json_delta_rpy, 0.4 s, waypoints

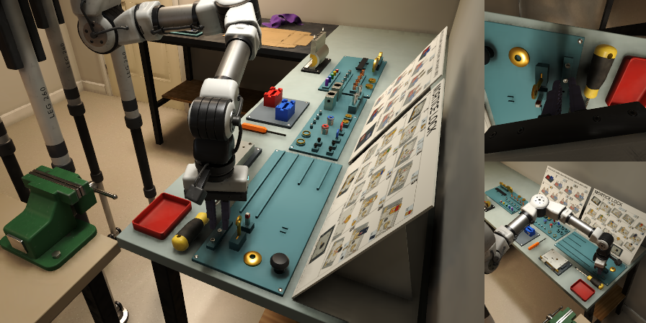R 701 -276 38, 0 0 -100, -94 -34 0, 13. Camera 967 -723 529, -36 75 -56, 91 42 -2

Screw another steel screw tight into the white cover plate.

{"arm": {"position": {"x": -0.4, "y": 0.2, "z": -12.5}, "rotation": {"roll": 0.0, "pitch": 0.0, "yaw": -0.1}}}
